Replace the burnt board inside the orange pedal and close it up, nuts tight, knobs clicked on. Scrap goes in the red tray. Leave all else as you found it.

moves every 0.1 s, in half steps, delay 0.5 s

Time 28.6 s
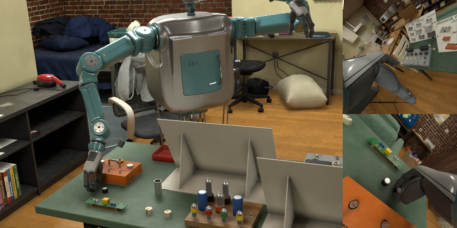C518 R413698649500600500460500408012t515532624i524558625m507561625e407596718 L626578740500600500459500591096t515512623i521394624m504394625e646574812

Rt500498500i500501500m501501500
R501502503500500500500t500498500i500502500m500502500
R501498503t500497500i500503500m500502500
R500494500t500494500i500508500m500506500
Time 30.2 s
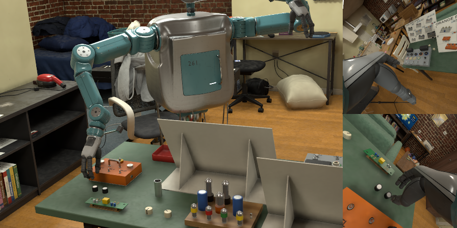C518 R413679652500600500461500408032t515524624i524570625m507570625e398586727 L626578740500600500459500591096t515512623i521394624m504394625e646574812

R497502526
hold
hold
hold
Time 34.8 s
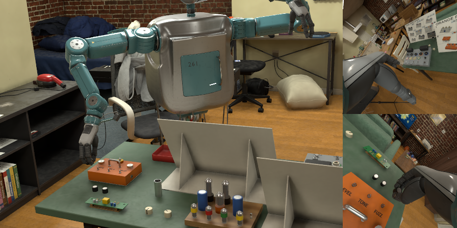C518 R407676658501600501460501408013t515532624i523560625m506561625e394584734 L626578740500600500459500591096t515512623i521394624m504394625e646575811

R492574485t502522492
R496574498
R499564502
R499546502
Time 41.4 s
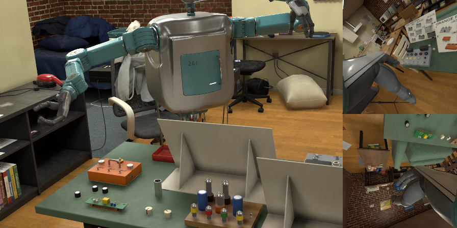C518 R372627650421503438550562440031t515524624i524570625m506570625e389601763 L626578740500600500459500591096t515512623i521394624m504394625e646574812

R604534543526514432500e514530499
R602522539525510438500e514526496
R594512537522506446500e514524496
R584504534520502454500e512522495
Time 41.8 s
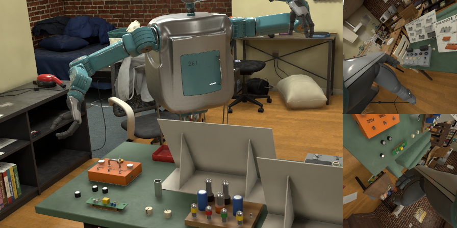C518 R387647662431562463565531430031t515524624i524570625m506570625e392609765 L626578740500600500459500591096t515512623i521394624m504394625e646574812

R572496530519500460500e512520495
R561492526517498468500e510516494
R548492521513498475500e507512495
R534494516511498481500e505510498
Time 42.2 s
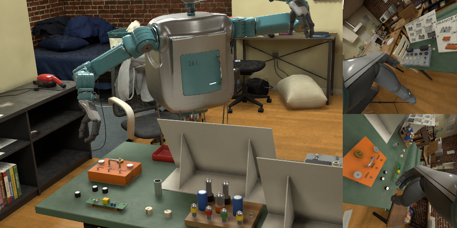C518 R408655670462590481568513428031t515524624i524570625m506570625e394614765 L626578740500600500459500591096t515512623i521394624m504394625e646574812

R522496510507500488500
R510498503503500495500
R504500502
R500500500
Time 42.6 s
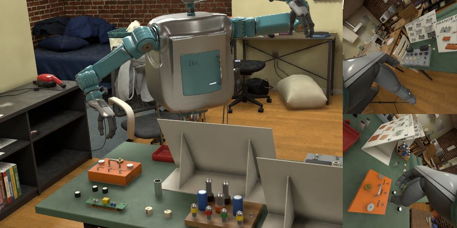C518 R427654679492600496570503429031t515524624i524570625m506570625e397619764 L626578740500600500459500591096t515512623i521394624m504394625e646574812

hold
hold
R501520503500492500500t500499500i500501500m500501500e495492502
R502540505500482500500e490484501
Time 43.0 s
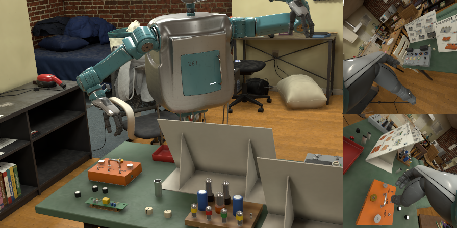C518 R431654681500600500571500429031t515524624i524570625m506570625e397620764 L626578740500600500459500591096t515512623i521394624m504394625e646574812

R502554505500476500500
R502560508500474500500
R502564508498474499500
R502562508498474499500e515522490
R501552507500478500500e534550491
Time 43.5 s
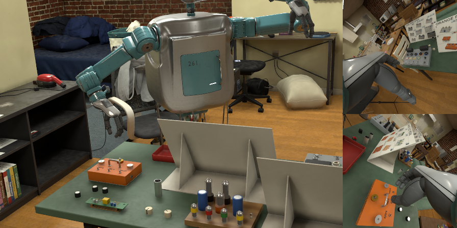C518 R431658681500600500575500434032t515523624i524570625m507570625e396618764 L626578740500600500459500591096t515512623i521394624m504394625e646574812

R503538504500484500500e544560494
R504522502500490500500e530538496
hold
hold
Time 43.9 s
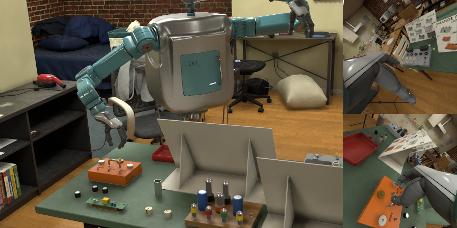C518 R432671683500600500586500449033t515523624i524571625m507571625e398620762 L626578740500600500459500591096t515512623i521394624m504394625e646574812

hold
hold
hold
hold
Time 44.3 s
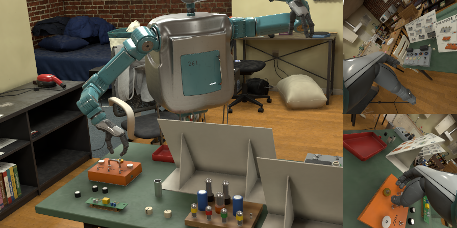C518 R432676683500600500590500457033t515523624i524571625m507571625e404628761 L626578740500600500459500591096t515512623i521394624m504394625e646574812

R504516509e511514508
R508532515e525530516
R508536514e529532514
R504534509e527528508
R503530504e526524503
R502524501e521520500
R500514500e512510500
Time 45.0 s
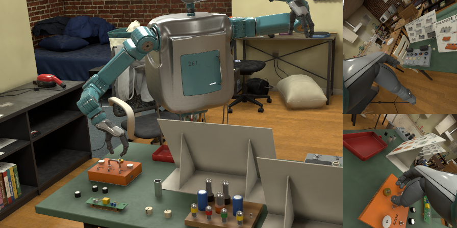C518 R433679685500600500590500457033t515523624i524571625m507571625e406631763 L626578740500600500459500591096t515512623i521394624m504394625e646574812

Re504504500
hold
Rt500500501
Rt500502500i500498500m500497500
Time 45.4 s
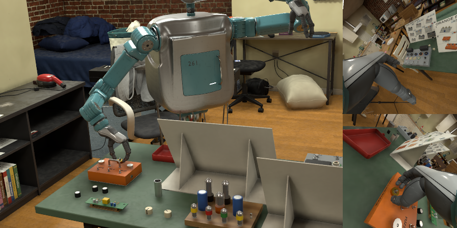C518 R434686686500600500590499457033t515523624i524571625m507571625e411637764 L626578740500600500459500591096t515512623i521394624m504394625e646574812

Rt500507500i500492500m500495500
R499506502501498498500t500505500i500496500m500495500
R502506501501496498500i500496500m500495500
R502506501500496500500t500505500i500496500m500495500
R500506500500496500500
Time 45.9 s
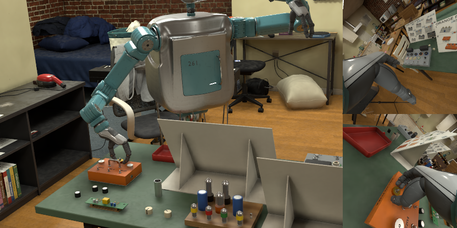C518 R434686686500600500590500457033t515523624i524571625m507571625e412637764 L626578740500600500459500591096t515512623i521394624m504394625e646574812

R500506500500494500500t500506500i500499500m500499500e507506495
R500506500501494498500t500503499i500499499m500499499e510506494
R500506500501488498500t500508498i499496499m500496499e510506490
R499506502498464499500t500514496i499493498m500493497e517510468
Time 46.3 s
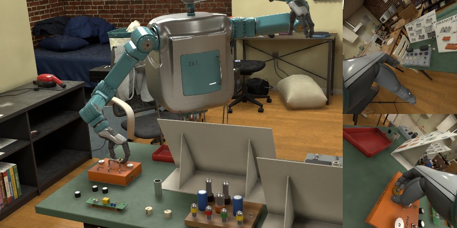C518 R433686686500600500591500458025t515525625i524565625m507565625e412637763 L626578740500600500459500591096t515512623i521394624m504394625e646574812

R499506502498464499500t500516496i499491498m499492497e517510468
R499506502501482498500t500515496
hold
hold
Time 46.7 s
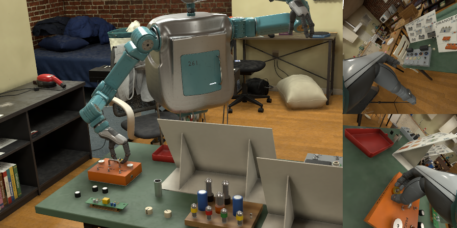C518 R433686686500600500592500461022t516527625i524564625m507564626e412637762 L626578740500600500459500591096t515512623i521394624m504394625e646574812

hold
Rt499511497i499493498m500495498
R501504503500502500500t500504499i500498499m500498499
Rt500499500i500501500m500501500
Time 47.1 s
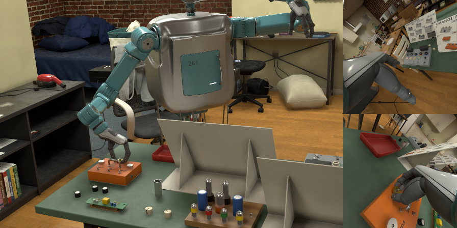C518 R433686686500600500598500479018t516529624i524563625m506562625e415638757 L626578740500600500459500591096t515512623i521394624m504394625e646574812

R499502502500502500500t500499500i500502500m500502500
R499496502500502500500t500498500i500502500m500502500e493496505
R499488502500504500500t500498500i500503500m500502500e485490506
R499474502500504500500t500495500i500506500m500507500e478482506
R499462502500506500500e471474507
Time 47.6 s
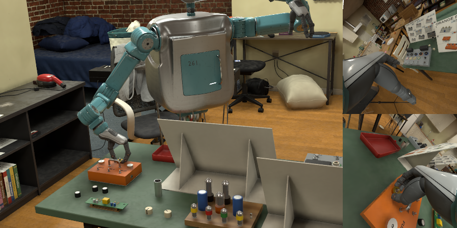C518 R433686686500600500598500479020t516528624i524564625m506562625e415639758 L626578740500600500459500591096t515512623i521394624m504394625e646574812

R497446501500510500500t499498500e460464510
R494430503500514500500e449452513
R485418510500514500500t499500500m501500500e441436520
R475410516500514500500i499500500e439424524
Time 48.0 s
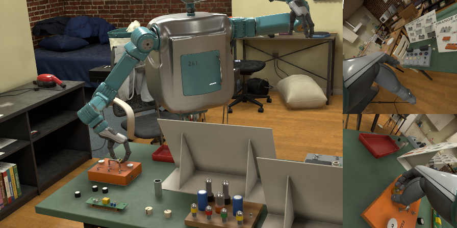C518 R433683686500600500597500476027t516525624i524567625m506566625e412636759 L626578740500600500459500591096t515512623i521394624m504394625e646574812

R468406521501514498500e453434527
R467406523501512498500e474460527
R464406524500512500500e486476522
R462408525500512500500e490482518
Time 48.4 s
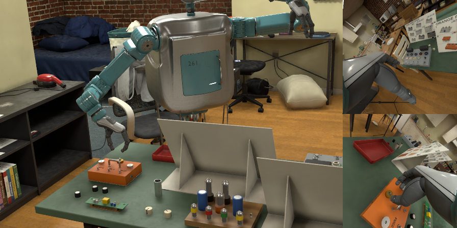C518 R432669687499600500595501468033t515523624i524571625m506571625e402626762 L626578740500600500459500591096t515512623i521394624m504394625e646574812

R464412524501510498500e493486510
R467420523503510499500e492486502
R474438515502508501500
R483458511502506501500
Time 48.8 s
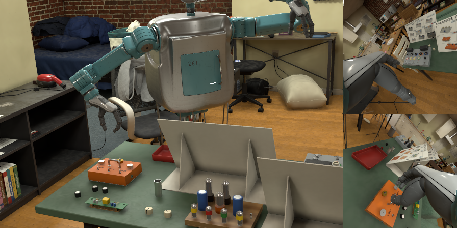C518 R425649692500600500591500458033t515523624i523571625m507571625e395616768 L626578740500600500459500591096t515512623i521394624m504394625e646574812

R491480504
R497494501500500500500
hold
hold
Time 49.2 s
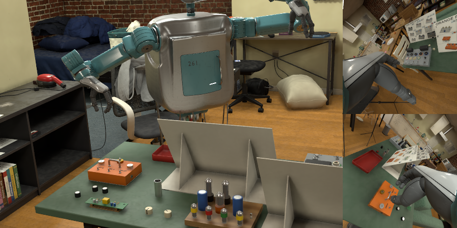C518 R418632697500600500588500452033t515523624i523571625m507571625e393613769 L626578740500600500459500591096t515512623i521394624m504394625e646574811

hold
R497500501
R495498502499500502500
R491496500500500504500
R488492500501500507500e494486503
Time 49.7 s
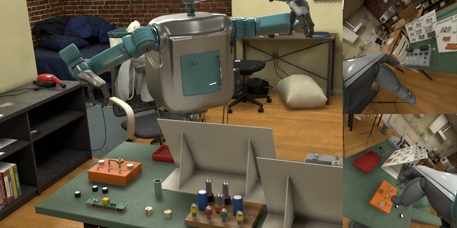C518 R417629697500600500587500451033t515523624i523571625m507571625e393612769 L626578740500600500459500591096t515512623i521394624m504394625e646574811

R484488500500500509500e491478504
R479484500499500511500e489474503
R478482499499500511500e488470500
R476478498500498513500e486464504
R476474498499498515500e487458500
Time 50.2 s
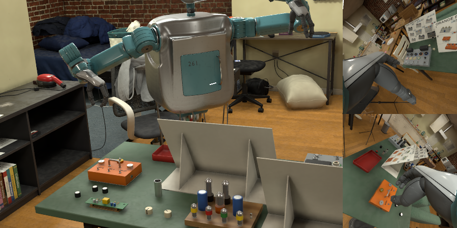C518 R415628698497600500587503451033t515523624i523571625m507571625e392611769 L626578740500600500459500591096t515512623i521394624m504394625e646574811

R477470497498496517500e488458498
R480466491498494520500e487452495
R482464488498494520500e488448489
R485462485498492520500e490446485
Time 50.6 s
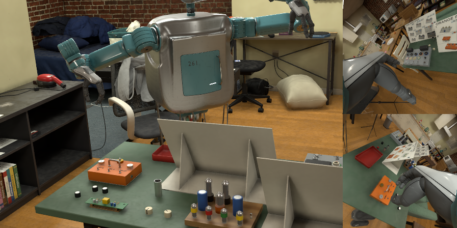C518 R410624697488599499587510451033t515523624i523571625m507571625e390604770 L626578740500600500459500591096t515512623i521394624m504394625e646574812

R492462482498488520500e492448482
R499462477498486520500e495446477 Le502500501
R505464473498486520500e498448470
R514466469498484520500e501450464
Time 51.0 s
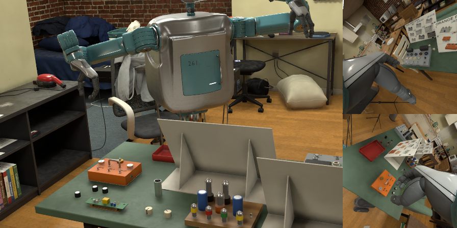C518 R405617696475597497587521454033t515523624i523571625m507571625e387594769 L626578740500600500459500591096t515512623i521394624m504394625e646574812

R523470467498480517500e504454459
R531478464499478515500e507458458
R536484463500476513500e511462451
R543492462501474510500e514472446
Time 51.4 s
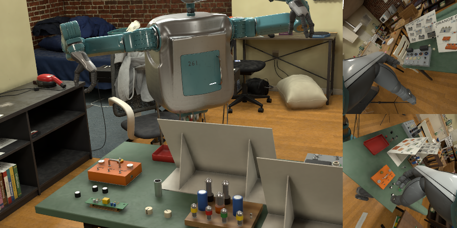C518 R404609691462592493587533463033t515523624i523571625m507571625e386582763 L626578740500600500459500591096t515512623i521394624m504394625e646574812

R551498461503474506500e514478449
R554508463504474505500e516490445
R558518468504474502500e517500448
R559524471504476497500e518506451
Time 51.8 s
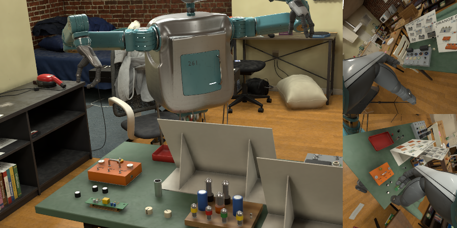C518 R408604684454588487587542474033t515523624i523571625m507571625e386575757 L626578740500600500459500591096t515512623i521394624m504394625e646574812

R558532477507476495500e519516453
R556538480508478493500e520522459
R555544487507480490500
R550548491508482489500
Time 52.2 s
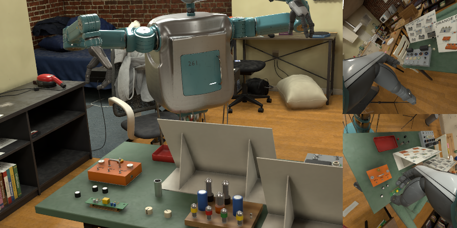C518 R421604675453586479588547495033t515523624i523571625m507571625e391571742 L626578740500600500459500591096t515512623i521394624m504394625e646574812

R543550496508484486500
R538552500509488484500
R531552506511490483500
R525552509511492483500
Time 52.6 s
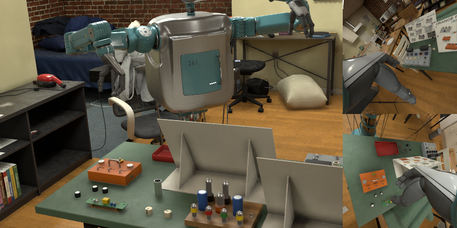C518 R434613671462589477590542512033t515523624i523571625m507571625e394576733 L626578740500600500459500591096t515512623i521394624m504394625e646574812

R517552511510496482500
R508550515509500484500
R502548517510502485500e492490511
R497546519510504485500
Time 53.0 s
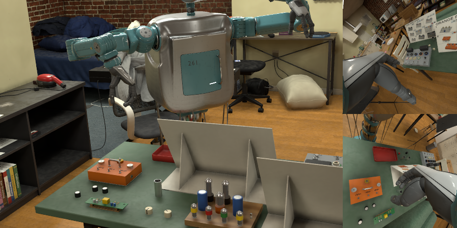C518 R443624671474595480592530524033t515523624i523571625m507571625e396580729 L626578740500600500459500591096t515512623i521394624m504394625e646574812

R490544518508506486500e492576523
R485542519507506488500e495610529 Le500502500
R478550524509510487500
R473564533511512483500e481560540
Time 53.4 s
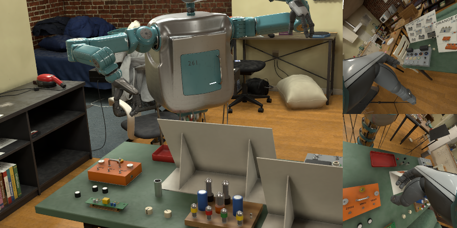C518 R445635674485598487595518527033t515523624i523571625m507571625e395579731 L626578740500600500459500591096t515512623i521394624m504394625e646574812

R473580542515514481500e480552541
R476586548517514477500
R478584549515514476500
R481578547513514480500
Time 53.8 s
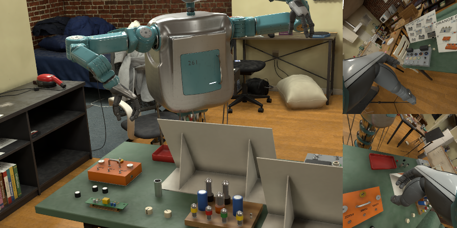C518 R443638675489599489596514524033t515523624i523571625m507571625e394578733 L626578740500600500459500591096t515512623i521394624m504394625e646574812

R485560540510512485500e508662557
R488532523507508492500e526680548
R497520514505504496500e529642530
R505516507e524584511
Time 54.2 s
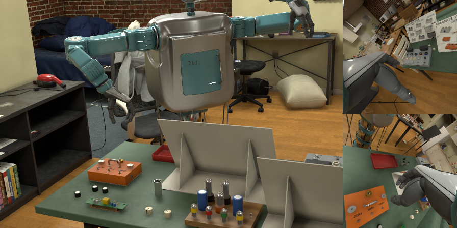C518 R438645680493600494598508518033t515523624i523571625m507571625e392582738 L626578740500600500459500591096t515512623i521394624m504394625e646574812

R502504501501502498500
hold
hold
hold
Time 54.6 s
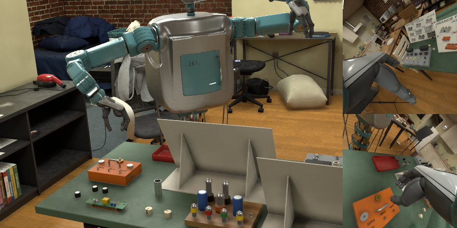C518 R433652686499600499599501512033t515523624i523571625m507571625e391597746 L626578740500600500459500591096t515512623i521394624m504394625e646574812

R500500500
hold
R497498501
R493498501499500502500
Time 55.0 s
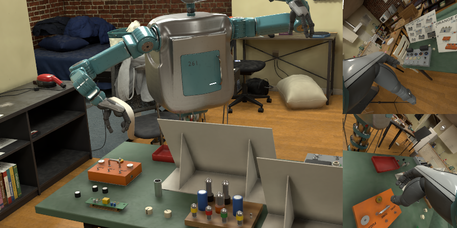C518 R434654686500600500599500511033t515523624i523571625m507571625e394608748 L626578740500600500459500591096t515512623i521394624m504394625e646574812

R488496500500502504500
R486494501e494486503
R482492499500502504500e491480504
R478492499499502506500e493484505
R475490500499504506500e492484507
R473486499498504508500e492480507
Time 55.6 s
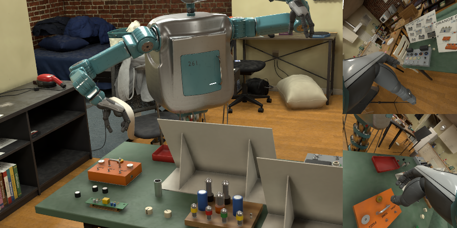C518 R433653686500600500599500511033t515523624i523571625m507571625e394608748 L626578740500600500459500591096t515512623i521394624m504394625e646574811

R473484499498504508500e491476504
R471482498497502510500e490472506
R471480498497502510500e491472504
R472476496499502511500e492468502
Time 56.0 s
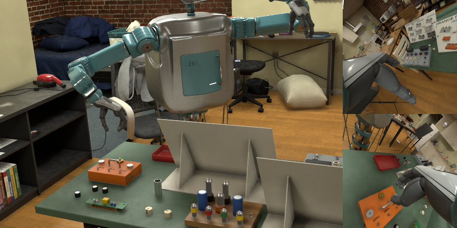C518 R428652686496600499599505509033t515523624i523571625m507571625e392604750 L626578740500600500459500591096t515512623i521394624m504394625e646574811

R473474495498502512500e492466502
R474474493498500512500e494468499
R477472492496498511500e495468497
R482472490496498511500e496462491
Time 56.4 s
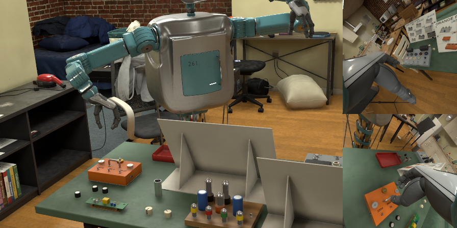C518 R422648686489599497599511506033t515523624i523571625m507571625e390598751 L626578740500600500459500591096t515512623i521394624m504394625e646574811

R489472487498496512500e498460487
R494470485498494512500e500464484
R498472483496494511500e501468485
R505476482497494510500e503470481 Le501496503
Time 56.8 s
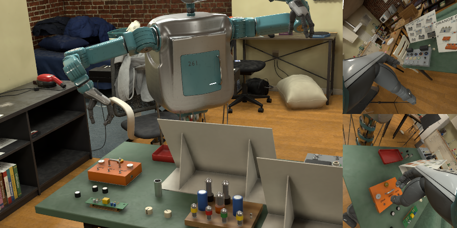C518 R416642685481598496598519505033t515523624i523571625m507571625e388591751 L626578740500600500459500591096t515512623i521394624m504394625e646574812

R513476480497492510500
R518482480498490508500
R525484479497488505500
R528490481498488504500
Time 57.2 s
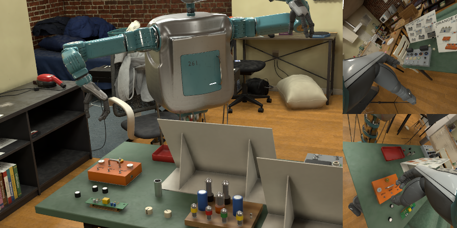C518 R414636682473596492596528508033t515523624i523571625m507571625e388584748 L626578740500600500459500591096t515512623i521394624m504394625e646574812

R535494482498488504500
R539498483499488502500
R543504484501488498500e512496470
R542510489502488496500e514498471
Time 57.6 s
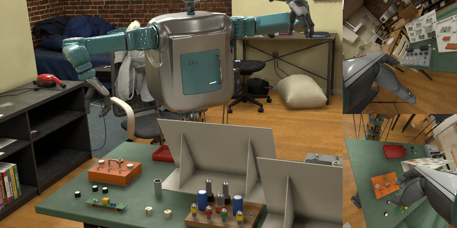C518 R416632678468594489593533513033t515523624i523571625m507571625e390581744 L626578740500600500459500591096t515512623i521394624m504394625e646574812

R543514492503488495500e512502474
R544516494504490493500e512498477
R544520499503492490500e511504481
R542522502503492490500e510504485
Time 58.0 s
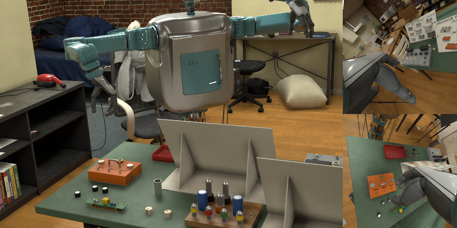C518 R423630674467593485591536521033t515523624i523571625m507571625e392579738 L626578740500600500459500591096t515512623i521394624m504394625e646574812

R538524505506494489500e509506487
R533524507506496489500e507504490
R527526508504498489500e505504496
R524524511505500487500e503504499
